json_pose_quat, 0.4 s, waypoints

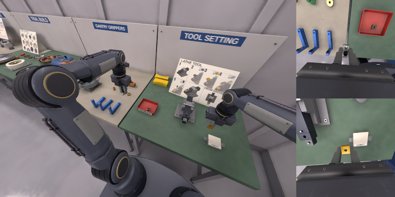R 432 -168 130, 0 0 -100, 1 -100 0, 24. L 415 375 194, -1 0 -100, 0 -100 0, 17. Base. Camera 45 34 627, 63 29 -72, 41 -91 0
{"right": {"position": [0.432, -0.168, 0.130], "rotation": [0.002, 1.000, 0.004, -0.002], "gripper": 0.024}, "left": {"position": [0.415, 0.375, 0.194], "rotation": [0.001, -1.000, -0.001, 0.003], "gripper": 0.017}, "base": [0.000, 0.000, 0.000]}

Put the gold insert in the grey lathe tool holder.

{"right": {"position": [0.443, -0.076, 0.130], "rotation": [0.001, 1.000, 0.004, -0.001], "gripper": 0.000}, "left": {"rotation": [0.000, -1.000, -0.001, 0.003], "gripper": 0.000}}
